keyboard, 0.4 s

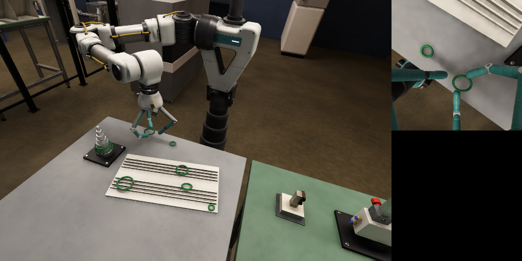R -127 523 589, 0 100 0, -99 0 16, 43, tips 0 -27 168, 24 14 167, -24 14 167. Camera 530, 5 63 78, 100 -8 0

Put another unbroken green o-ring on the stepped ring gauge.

> a3 r5 s2 x2 index -1 0 0 middle 1 -1 0
